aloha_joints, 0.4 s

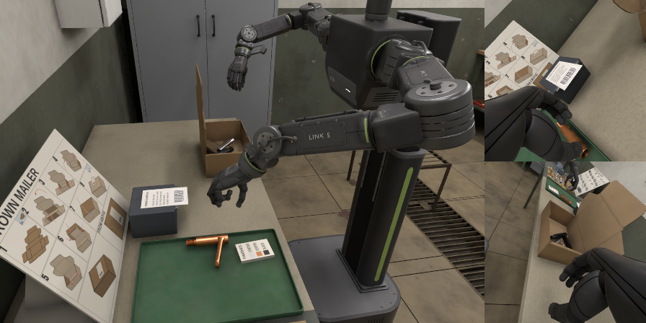R joints 66 101 -79 116 121 -53 -59, 364 -379 961, 0 1 -100, 50 86 1, 32, tips 12 17 104, 18 62 105, 4 61 105, -11 62 102, -24 63 92. L joints 99 71 -120 110 64 -35 33, 512 298 906, 0 0 -100, -94 33 0, 33, tips 12 -17 104, 20 -62 105, 5 -62 105, -8 -34 55, -18 -33 50. Torso joints 726. Base. Camera 607 941 1398, -16 -85 -51, -98 18 2
[1.719, 1.238, -2.087, 1.919, 1.125, -0.614, 0.584, 0.40, 0.012, -0.017, 0.104, 0.020, -0.062, 0.105, 0.005, -0.062, 0.105, -0.008, -0.034, 0.055, -0.018, -0.033, 0.050, 1.151, 1.768, -1.376, 2.024, 2.112, -0.926, -1.027, 0.39, 0.012, 0.017, 0.104, 0.018, 0.062, 0.105, 0.004, 0.061, 0.105, -0.011, 0.062, 0.102, -0.024, 0.063, 0.092, 0.726, 0.000, 0.000, 0.000]

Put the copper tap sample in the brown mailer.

[1.721, 1.216, -2.125, 1.737, 1.232, -0.548, 0.496, 0.40, 0.012, -0.017, 0.104, 0.020, -0.062, 0.105, 0.005, -0.062, 0.105, -0.008, -0.034, 0.054, -0.018, -0.032, 0.050, 1.191, 1.769, -1.406, 2.025, 2.105, -0.936, -1.022, 0.38, 0.012, 0.018, 0.104, 0.017, 0.061, 0.105, 0.003, 0.061, 0.105, -0.011, 0.062, 0.102, -0.023, 0.063, 0.092, 0.725, 0.000, 0.000, 0.000]
